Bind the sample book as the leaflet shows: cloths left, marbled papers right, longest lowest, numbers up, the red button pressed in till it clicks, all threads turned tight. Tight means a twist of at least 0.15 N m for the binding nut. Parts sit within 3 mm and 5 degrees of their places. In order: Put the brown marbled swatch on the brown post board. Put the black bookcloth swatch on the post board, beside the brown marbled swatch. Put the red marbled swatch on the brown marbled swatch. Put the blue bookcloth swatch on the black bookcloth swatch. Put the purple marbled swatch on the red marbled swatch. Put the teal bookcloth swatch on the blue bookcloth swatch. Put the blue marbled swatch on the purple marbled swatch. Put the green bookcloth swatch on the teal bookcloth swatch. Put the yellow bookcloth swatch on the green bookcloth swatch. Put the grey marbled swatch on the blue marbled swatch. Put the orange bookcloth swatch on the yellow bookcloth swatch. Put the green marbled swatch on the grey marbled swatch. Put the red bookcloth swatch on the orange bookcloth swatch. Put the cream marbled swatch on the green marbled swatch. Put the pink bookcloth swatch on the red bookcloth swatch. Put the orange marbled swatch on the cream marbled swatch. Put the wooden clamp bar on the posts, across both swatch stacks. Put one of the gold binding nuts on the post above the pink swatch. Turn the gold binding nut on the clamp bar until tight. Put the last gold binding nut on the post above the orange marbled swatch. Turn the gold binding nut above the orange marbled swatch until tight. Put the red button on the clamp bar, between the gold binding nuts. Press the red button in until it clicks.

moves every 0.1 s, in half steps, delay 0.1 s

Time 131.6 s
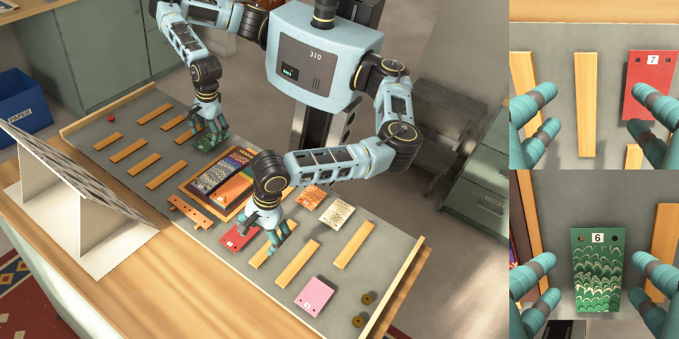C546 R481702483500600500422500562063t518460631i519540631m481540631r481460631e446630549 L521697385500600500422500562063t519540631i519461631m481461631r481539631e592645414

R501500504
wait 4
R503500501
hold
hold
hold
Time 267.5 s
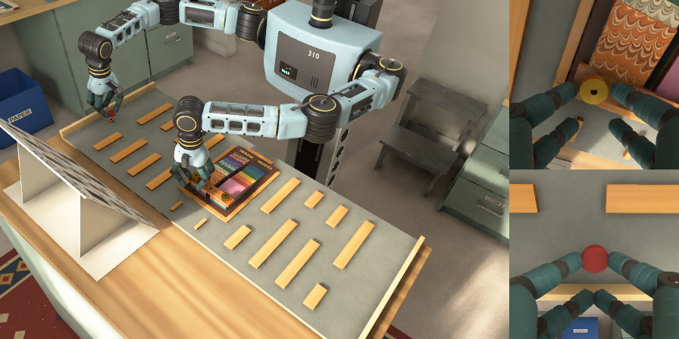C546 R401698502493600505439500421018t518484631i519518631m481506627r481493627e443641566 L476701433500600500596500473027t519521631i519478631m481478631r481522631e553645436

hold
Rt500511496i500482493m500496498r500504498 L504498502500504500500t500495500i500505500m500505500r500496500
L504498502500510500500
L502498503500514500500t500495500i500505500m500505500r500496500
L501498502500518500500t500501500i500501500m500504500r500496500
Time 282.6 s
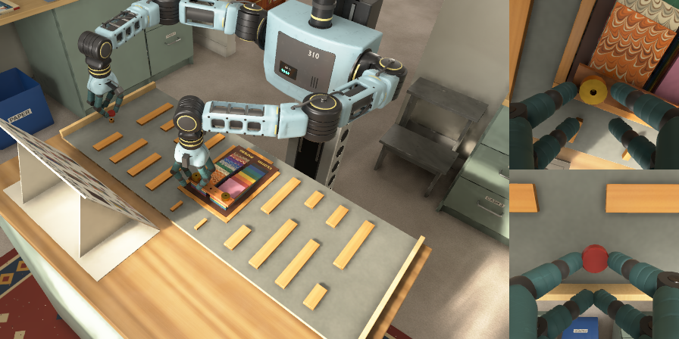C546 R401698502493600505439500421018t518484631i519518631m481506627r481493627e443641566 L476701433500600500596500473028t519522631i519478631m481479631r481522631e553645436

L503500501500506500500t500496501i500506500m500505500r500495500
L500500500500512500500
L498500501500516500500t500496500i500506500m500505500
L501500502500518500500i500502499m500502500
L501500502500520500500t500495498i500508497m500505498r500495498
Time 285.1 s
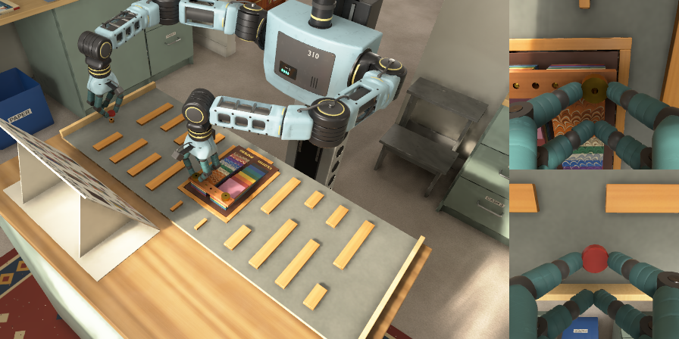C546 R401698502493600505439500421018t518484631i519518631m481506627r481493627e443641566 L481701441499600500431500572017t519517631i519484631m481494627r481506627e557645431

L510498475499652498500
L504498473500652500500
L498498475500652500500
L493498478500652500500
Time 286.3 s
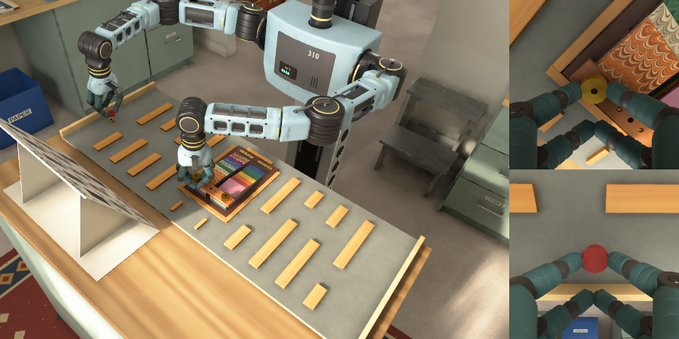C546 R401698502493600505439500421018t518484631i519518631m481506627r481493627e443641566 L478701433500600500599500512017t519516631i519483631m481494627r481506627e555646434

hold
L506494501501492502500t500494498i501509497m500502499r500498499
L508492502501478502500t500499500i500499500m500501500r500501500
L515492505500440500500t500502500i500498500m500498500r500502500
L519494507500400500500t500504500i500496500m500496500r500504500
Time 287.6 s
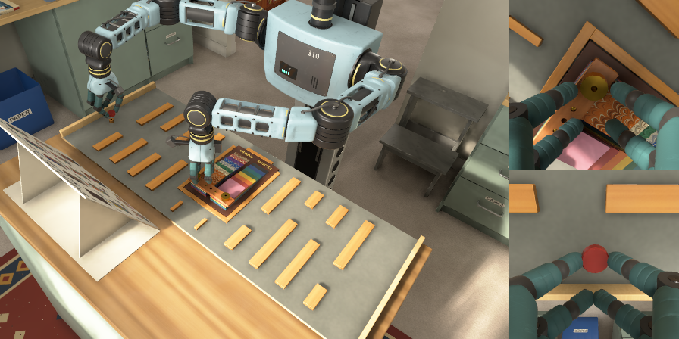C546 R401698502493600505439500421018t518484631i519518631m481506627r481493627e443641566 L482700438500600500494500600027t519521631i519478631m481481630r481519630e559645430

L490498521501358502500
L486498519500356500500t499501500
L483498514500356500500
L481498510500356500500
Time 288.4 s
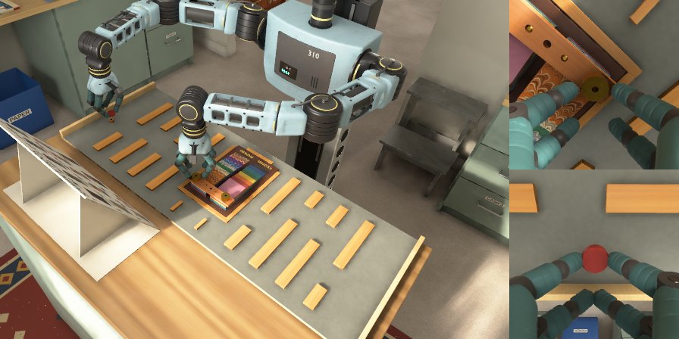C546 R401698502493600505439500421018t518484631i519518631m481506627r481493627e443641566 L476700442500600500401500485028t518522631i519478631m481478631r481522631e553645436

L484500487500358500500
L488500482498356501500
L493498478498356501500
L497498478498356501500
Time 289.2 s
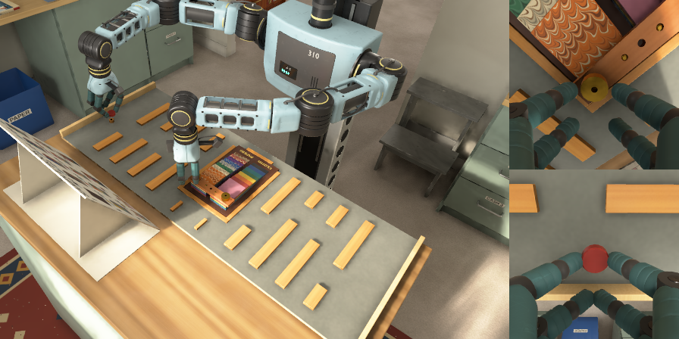C546 R401698502493600505439500421018t518484631i519518631m481506627r481493627e443641566 L472700436500600500524500403028t518522631i519478631m481478631r481522631e549645440

L522502486500356500500
L524504489500364500500
L520504494500404500500
L512502497500448500500
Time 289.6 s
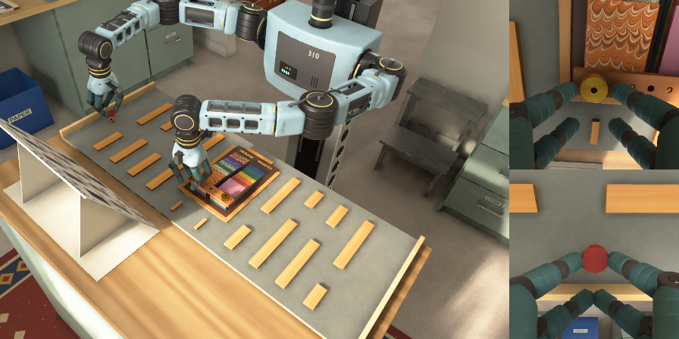C546 R401698502493600505439500421018t518484631i519518631m481506627r481493627e443641566 L475701433500600500588500452028t518522631i519478631m481478631r481522631e552644437

hold
hold
hold
hold
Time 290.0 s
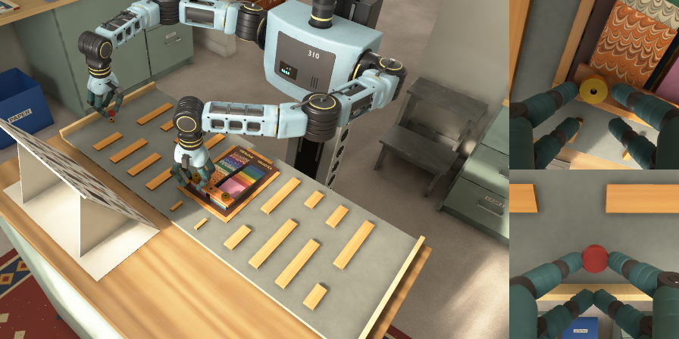C546 R401698502493600505439500421018t518484631i519518631m481506627r481493627e443641566 L476701433500600500596500473028t518522631i519478631m481478631r481522631e553645436

hold
L504500502t500496501i500506500m500505500r500495500
hold
Lt500495500i500506500m500505500r500495500
Lt500494500i500500499m500505500r500495500
Lt500499500i500500499m500505500r500495500
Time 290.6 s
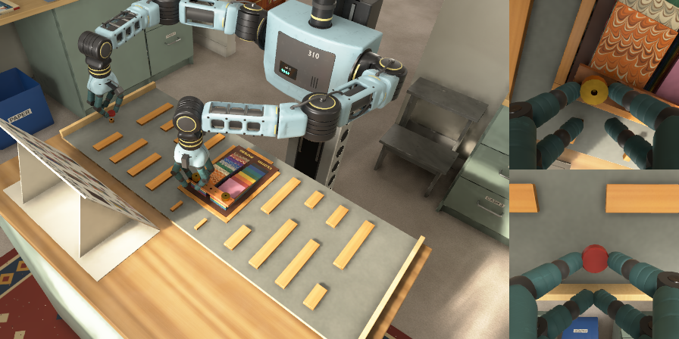C546 R401698502493600505439500421018t518484631i519518631m481506627r481493627e443641566 L476701433500600500596500473021t518519632i519481632m481483631r481517631e553645436

Lm500505500r500495500
Lm500505500r500495500
Lt500490497i500512496m500510496r500491496
Lt500483493i500522491m500519490r500482490
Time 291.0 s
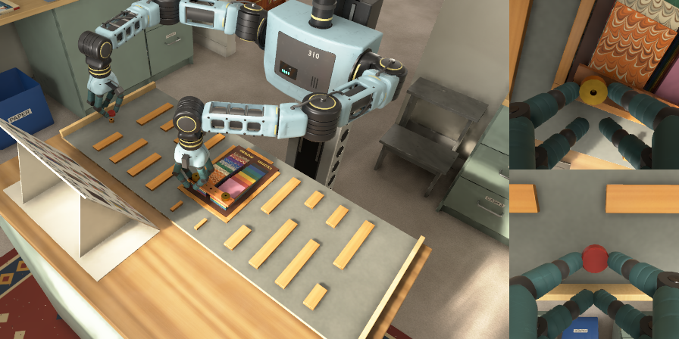C546 R401698502493600505439500421018t518484631i519518631m481506627r481493627e443641566 L476701433500600500596500473022t518519632i519480631m481488631r481512631e553645436

Lt500478490i500529486m500524485r500477486
L503498501501502502500m500519488
L499496503501518502500m500519488
L497496502500542500500i500528486
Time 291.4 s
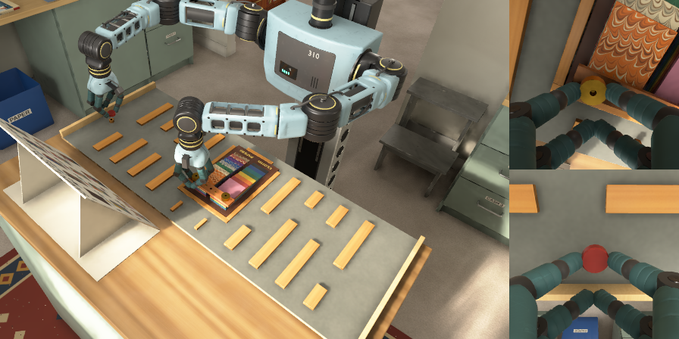C546 R401698502493600505439500421018t518484631i519518631m481506627r481493627e443641566 L476701433500600500596500473017t518516631i519482631m481495628r481506628e553645436

L492496505498576501500
L488498510498606501500
L488498515500624500500
L490498518500632500500
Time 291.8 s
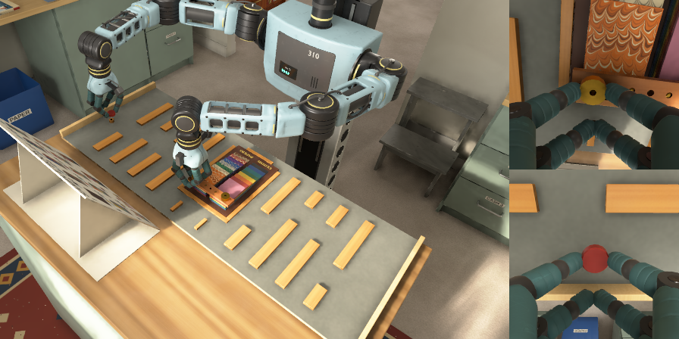C546 R401698502493600505439500421018t518484631i519518631m481506627r481493627e443641566 L474701434500600500580500440017t518515631i519482631m481495628r481506628e551645437

L493496522500634500500
L496496524500634500500
L502496525500634500500
L506498524500634500500
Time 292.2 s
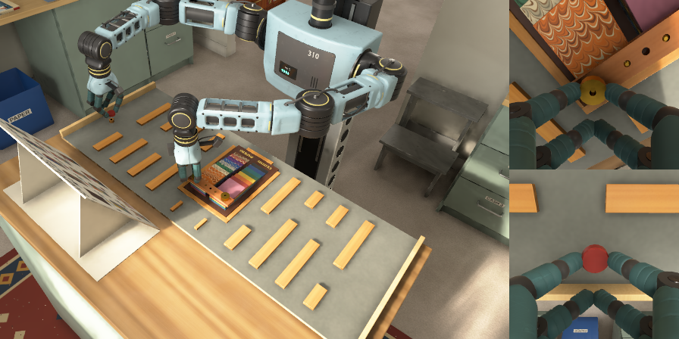C546 R401698502493600505439500421018t518484631i519518631m481506627r481493627e443641566 L472701437500600500516500401017t518515631i519482631m481495628r481506628e549645440

L511498524500634500500
L515496523500634500500
L520496520500634500500
L523496516501634502500
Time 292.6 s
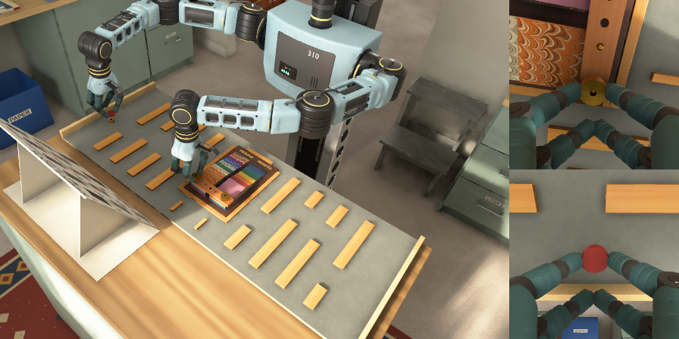C546 R401698502493600505439500421018t518484631i519518631m481506627r481493627e443641566 L473701440500600500442500418016t518515631i519483631m481495628r481506628e550645439

L526496514500634500500
L528496510500634500500
L529498505500634500500
L529498500500634500500
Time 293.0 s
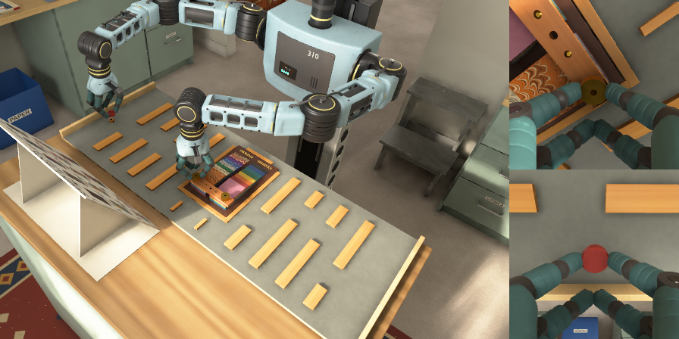C546 R401698502493600505439500421018t518484631i519518631m481506627r481493627e443641566 L476701442500600500402500483016t518516631i519483631m481495628r481506628e553645436

L528496496500634500500
L528496491500634500500
L523496487500632500500
L521498484500630500500
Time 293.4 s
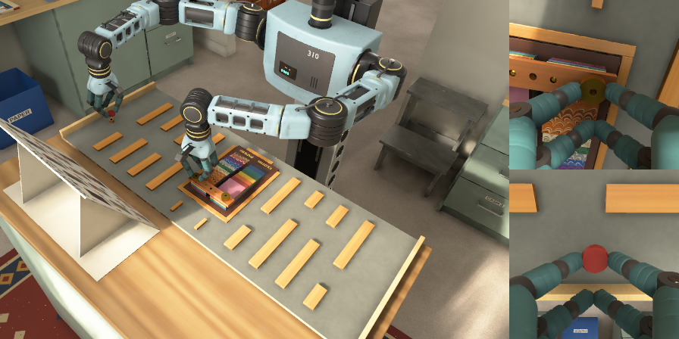C546 R401698502493600505439500421018t518484631i519518631m481506627r481493627e443641566 L479701442500600500418500557016t519515631i519483631m481495628r481506628e556645432

L516498485500614500500
L512496485500592500500
L508496490500566500500
L506496491500546500500
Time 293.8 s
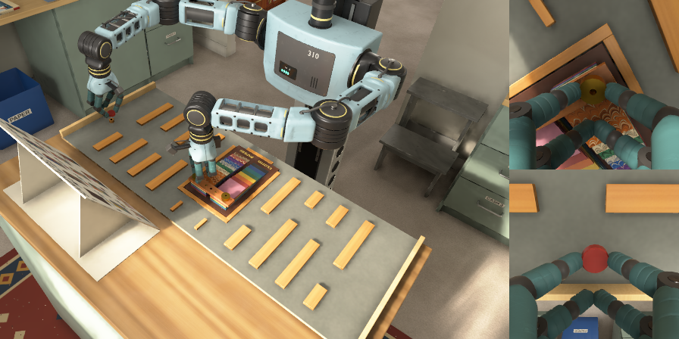C546 R401698502493600505439500421018t518484631i519518631m481506627r481493627e443641566 L481701439500600500472500596016t519515631i519483631m481495628r481506628e558645430

L507498496500526500500
hold
L504498499
hold
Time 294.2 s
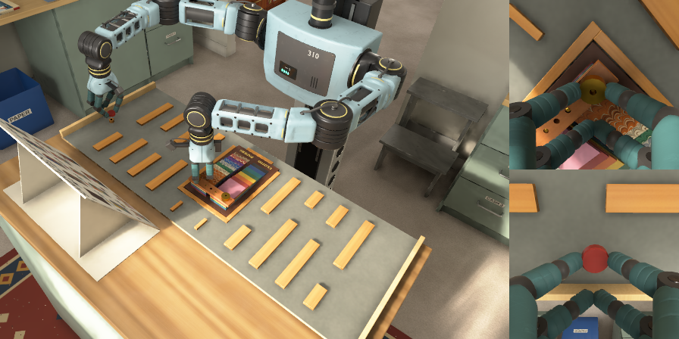C546 R401698502493600505439500421018t518484631i519518631m481506627r481493627e443641566 L482701438500600500492500600016t519515631i519483631m481495628r481506628e559645430

hold
L505496497498514501500
L504496495498528501500
L504496492500544500500
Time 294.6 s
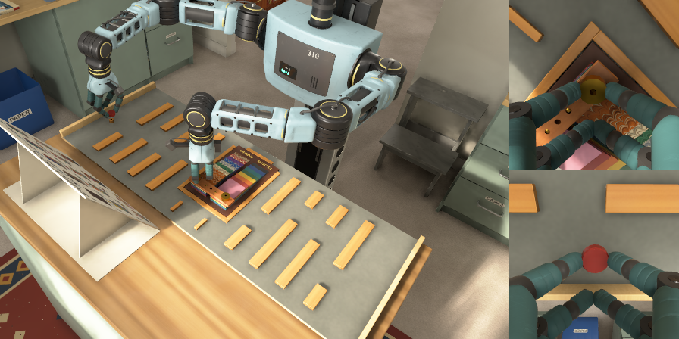C546 R401698502493600505439500421018t518484631i519518631m481506627r481493627e443641566 L482701438500600500496500600016t519515631i519483631m481495628r481506628e558645430

L503498491500552500500
L503498491500550500500
L503498493500542500500
hold
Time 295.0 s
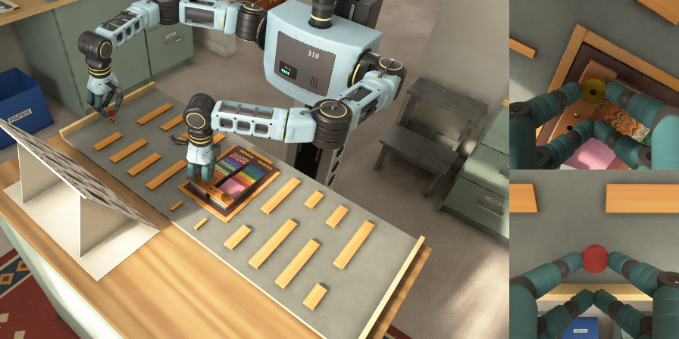C546 R401698502493600505439500421018t518484631i519518631m481506627r481493627e443641566 L482702437500600500523500597017t519515631i519483631m481495628r481506628e558645430

L503496498501512502500t500481492
Li501529485
hold
hold
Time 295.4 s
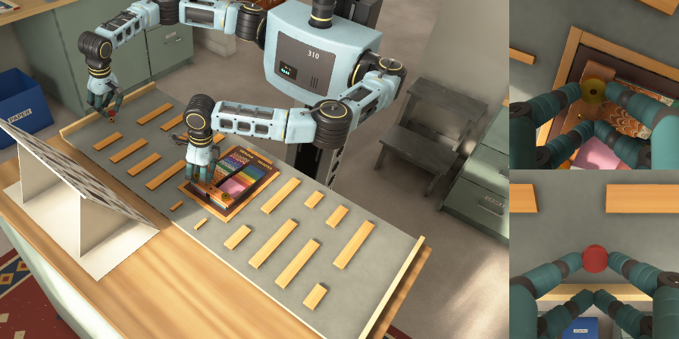C546 R401698502493600505439500421018t518484631i519518631m481506627r481493627e443641566 L482701436500600500531500595017t519516631i519483631m481495628r481506628e558645430

L503498498498514501500
L502498496498528501500i501528486
L501498494500540500500i501528486
L501496494500542500500t499481492i501529486
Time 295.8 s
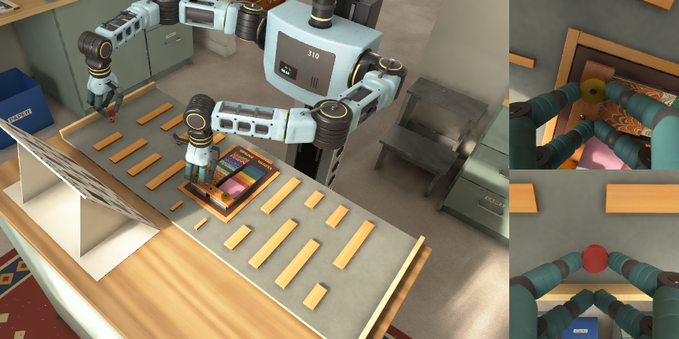C546 R401698502493600505439500421018t518484631i519518631m481506627r481493627e443641566 L481701436500600500539500592017t520516631i519483631m481495628r481506628e558645430

L501496494500544500500i502529486
L499496496500542500500i502529485
L499498496501540502500i502529485
L497498499501534502500i502528485
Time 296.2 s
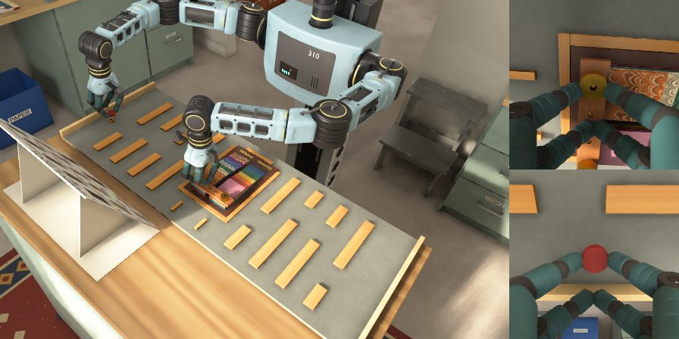C546 R401698502493600505439500421018t518484631i519518631m481506627r481493627e443641566 L481701434500600500560500580015t519515631i519483631m481495628r481506628e558645431

Li502528485
L498498504500512500500i502528485
Li502528485
Li502528485
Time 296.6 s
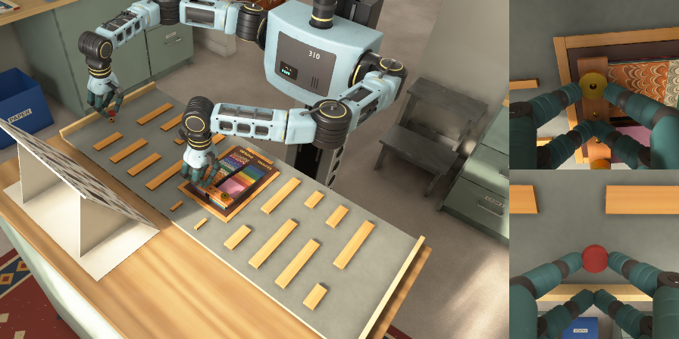C546 R401698502493600505439500421018t518484631i519518631m481506627r481493627e443641566 L481701434500600500569500572015t519514631i519484631m481495628r481506628e558645431

Li502528485
Li502528485
Ri500484495m500497499 L501498502500500500500i502528485
Li502528485
Li502528485
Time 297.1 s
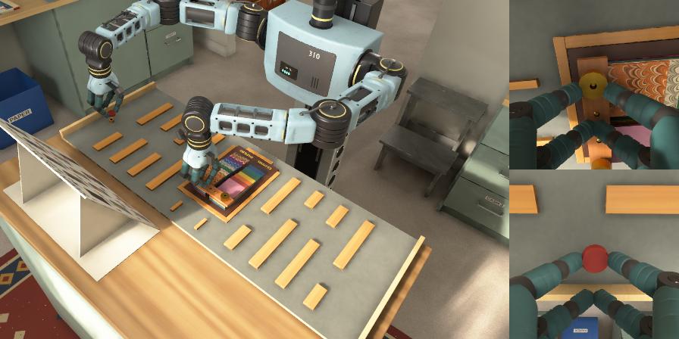C546 R401698502493600505439500421018t518484631i519519631m481506627r481493627e443641566 L481701433501600500570499572014t519514631i519484631m481495628r481506628e557645431

Li502528485
Lt500489496i502517493m500512494r500488494
Lt500498499i500503499m500502499r500498499
Rt500510496i500485494m500498499r500502499 Lt500502500i500498500m500498500r500502500
Lt500503500i500496500m500496500r500504500
Lt500506500i500494500m500489501r500510501
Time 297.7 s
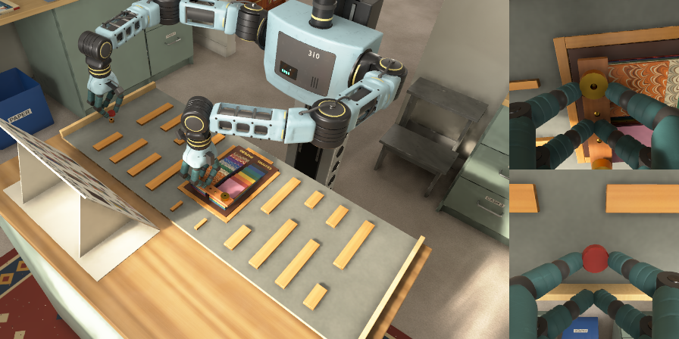C546 R401698502493600505439500421018t518484631i519519631m481506627r481493627e443641566 L481701434501600500570499571019t519517631i519481631m481493629r481508628e557645431

Rt500510496i500483493m500497498r500503498 Lt500506500i500494500m500488502r500511502
Rt500511496i500482493m500496498r500504498 Lt500504500i500497500m500490502r500510502
Lt500501500i500501500m500493501r500507501
L504498502500496500500m500496501r500504501
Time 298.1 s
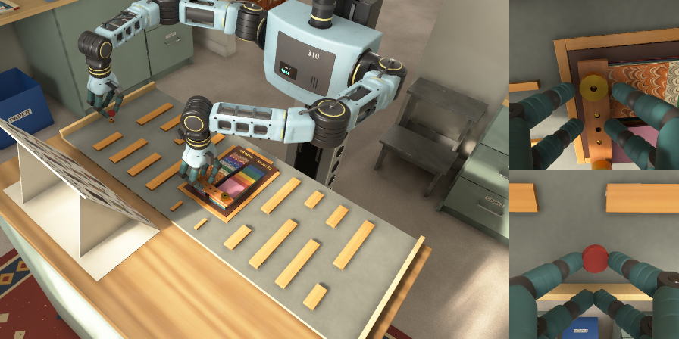C546 R401698502493600505439500421018t518484631i519519631m481506627r481493627e443641566 L481701434501600500570499571030t519523631i519476631m481482630r481518630e557645431

L503492505501490502500
L505490508499468503500
L509490513499428503500m500499500r500501500
L512494518500390500500
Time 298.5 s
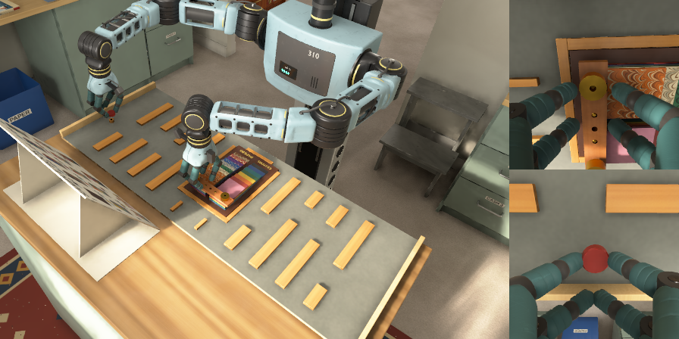C546 R401698502493600505439500421018t518484631i519519631m481506627r481493627e443641566 L481700435500600500562500578028t519523631i519478631m481479631r481521631e558645431

L511498521500368500500
L506498524500358500500
L502500525500356500500
L496500524500356500500
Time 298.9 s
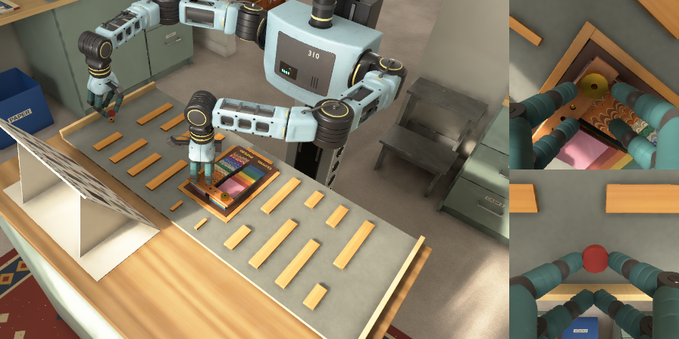C546 R401698502493600505439500421018t518484631i519519631m481506627r481493627e443641566 L482700438500600500492500600028t519522631i519478631m481478631r481522631e559645430

L490502521500356500500
L488504515500372500500
L492502510501416502500
L498502504501458502500
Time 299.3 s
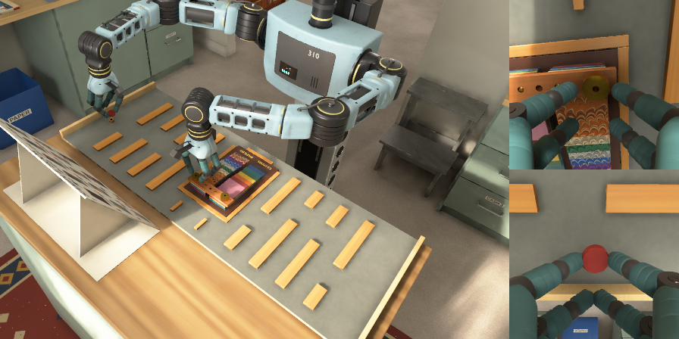C546 R401698502493600505439500421018t518484631i519519631m481506627r481493627e443641566 L480701441500600500424500565028t519522631i519478631m481478631r481522631e557645432

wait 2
L503498501
hold
L501500502
L501502502t500497500i500503500m500503500r500497500
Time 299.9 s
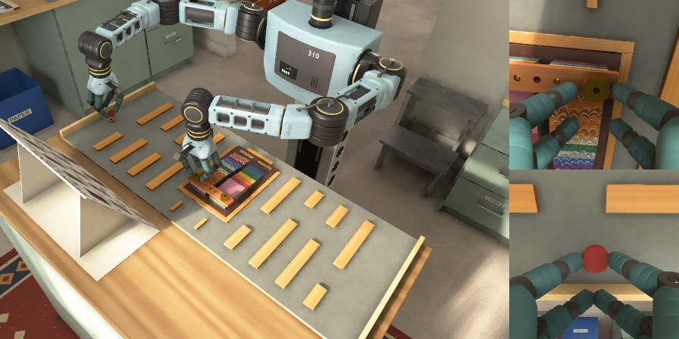C546 R401698502493600505439500421018t518484631i519519631m481506627r481493627e443641566 L480701441500600500417500556028t519522631i519478631m481478631r481522631e556645432

L501502502t500495500i500504500m500505500r500496500
Lt500495500i500504500
Lt500495500i500504500m500505500r500496500
L503500501t500501500i500499500m500505500r500496500
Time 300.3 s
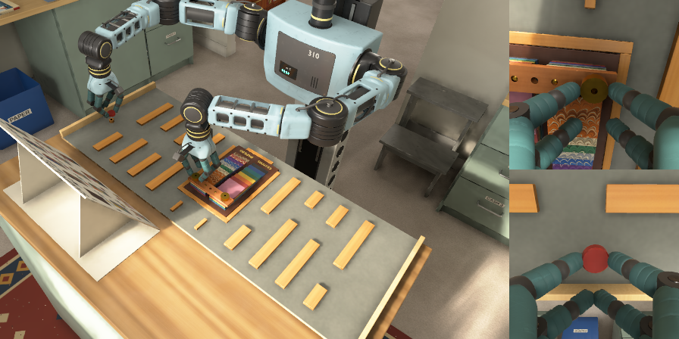C546 R401698502493600505439500421018t518484631i519519631m481506627r481493627e443641566 L479701442500600500417500556022t519519631i519481631m481482631r481519631e556645433

Lt500501500m500505500r500496500
Lm500505501r500496501
Lm500504500r500496500
L503498501r500496500
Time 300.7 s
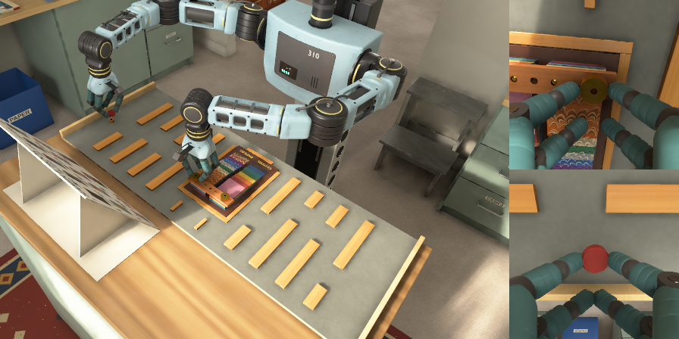C546 R401698502493600505439500421018t518484631i519519631m481506627r481493627e443641566 L479701442500600500417500556023t519519631i519480631m481487631r481514631e556645433

Lt500493498i500509497m500508496r500492497
Lt500486495i500520493m500518491r500483492
Lt500480492i500529487m500525485r500476486
L503498501500502500500t500482492i500528487
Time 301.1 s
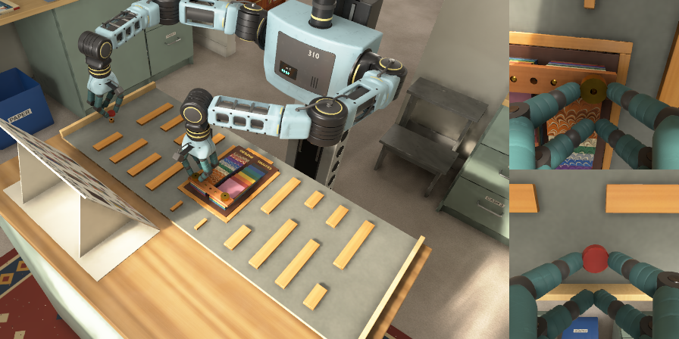C546 R401698502493600505439500421018t518484631i519519631m481506627r481493627e443641566 L479701442500600500417500556019t519517631i519482631m481495629r481507629e556645433

L504498499500512500500t500482492i500528486m500521487r500479487
L506498498500526500500t500486494i500522490m500516491r500484491
L507498496500538500500t500492497i500514495m500508496r500492496
L508498495500542500500t500493498i500513496m500507497r500493497
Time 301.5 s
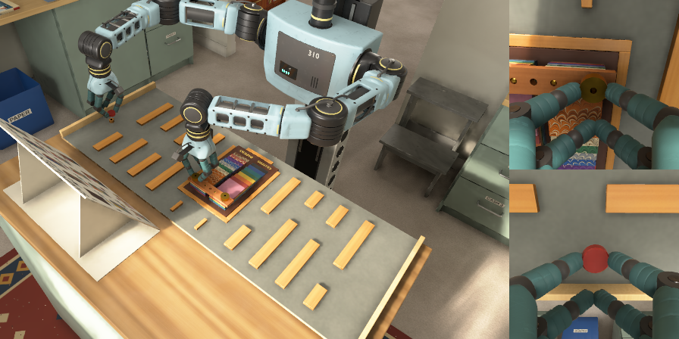C546 R401698502493600505439500421018t518484631i519519631m481506627r481493627e443641566 L479701442500600500421500561017t519516630i519482630m481496628r481506629e556645433

L507498496500532500500
Li500514495
L504498499498508501500t500492497
hold
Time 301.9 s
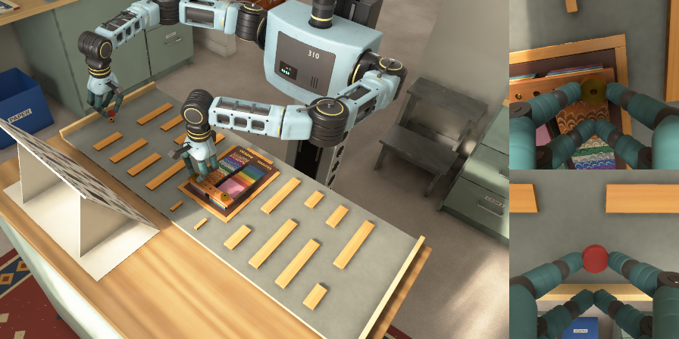C546 R401698502493600505439500421018t518484631i519519631m481506627r481493627e443641566 L480701441500600500434500575017t519516631i519483631m481495629r481507629e556645432

hold
L503498501500500500500
hold
hold
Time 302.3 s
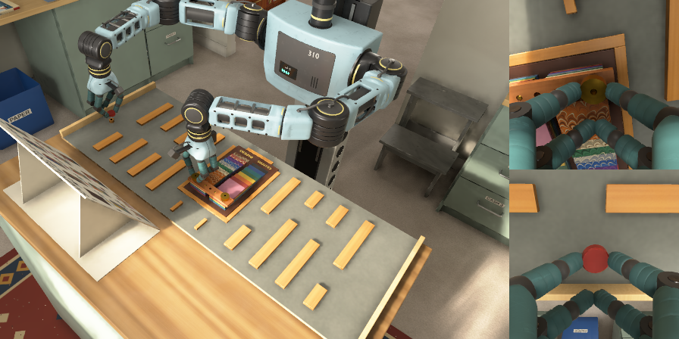C546 R401698502493600505439500421018t518484631i519519631m481506627r481493627e443641566 L480701441500600500435500576017t519516630i519483631m481495629r481507629e557645432

hold
Lt500495498i500508497m500505498r500495498
Lt500499500i500501500m500501500r500499500
Lt500502500i500498500m500498500r500502500
Lt500504500i500496500m500496500r500504500
Lt500508500i500492500m500488500r500512500
Lt500508500i500492500m500484501r500514501
Lt500504500i500497500m500486501r500512501
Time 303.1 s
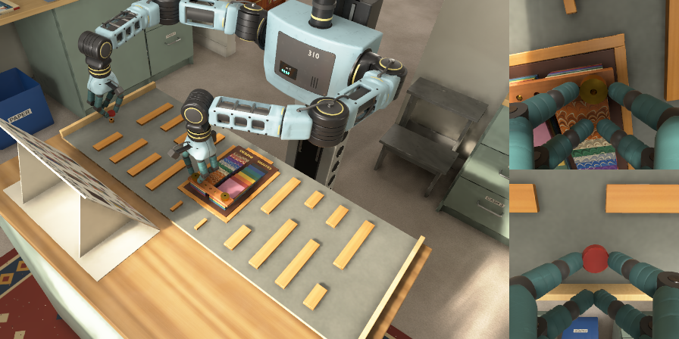C546 R401698502493600505439500421018t518484631i519519631m481506627r481493627e443641566 L480701441500600500435500576027t519521631i519478631m481490629r481512629e556645432

Lm500491501r500507501
L504494502m500495501r500504501
L504482502
L503472501
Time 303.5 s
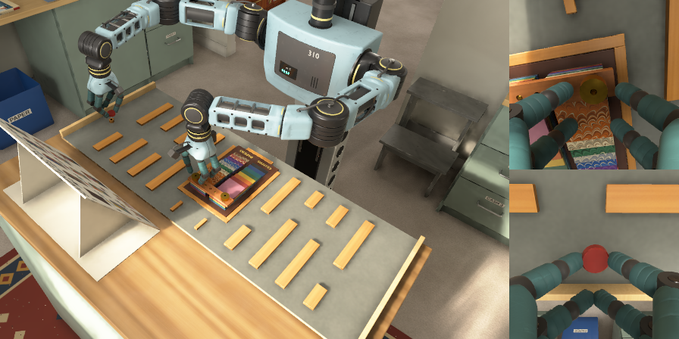C546 R401698502493600505439500421018t518484631i519519631m481506627r481493627e443641566 L480701441500600500435500576034t519525631i519475631m481477630r481524631e557645432

L504470499
L504476499
hold
hold
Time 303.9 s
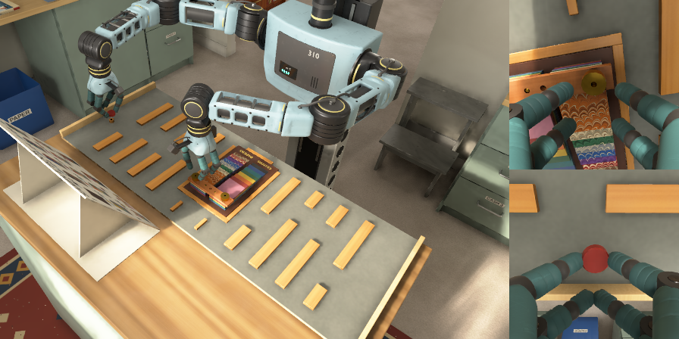C546 R401698502493600505439500421018t518484631i519519631m481506627r481493627e443641566 L480697441500600500435500576034t519525631i519475631m481475631r481524631e557643432

hold
hold
L502498503500492500500
L498498508500452500500
L492498513500406500500
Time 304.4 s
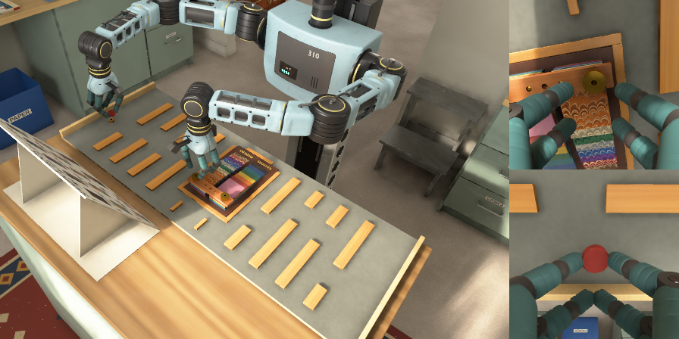C546 R401698502493600505439500421018t518484631i519519631m481506627r481493627e443641566 L480696441500600500434500575034t519525631i519475631m481475631r481524631e557643432

L484500513500370500500
L479500509500356500500
L479500504500352500500
L477498498500352500500
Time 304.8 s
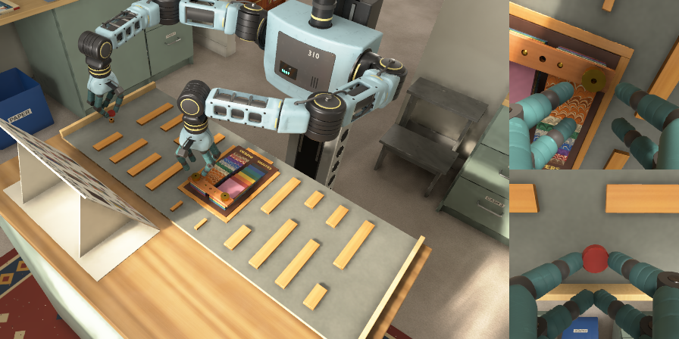C546 R401698502493600505439500421018t518484631i519519631m481506627r481493627e443641566 L478696443500600500403500523034t519525631i519475631m481475631r481525631e554643435

L480498492500352500500
L481498489500352500500
L486498483498350501500
L490498481498350501500
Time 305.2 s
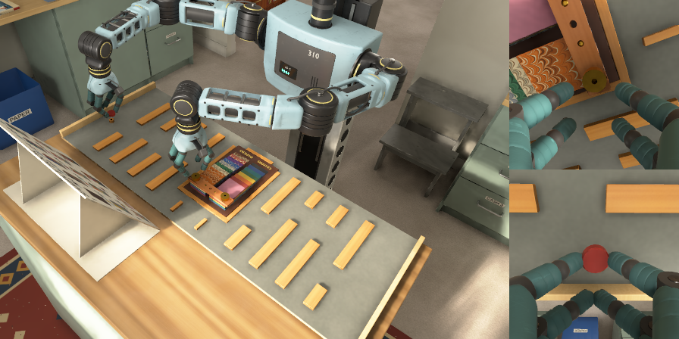C546 R401698502493600505439500421018t518484631i519519631m481506627r481493627e443641566 L473696442501600501419501441034t519525631i519475631m481475631r481525631e550643439

L495498477498352501500
L499498477500352500500
L505500475500352500500
L511500476500350500500
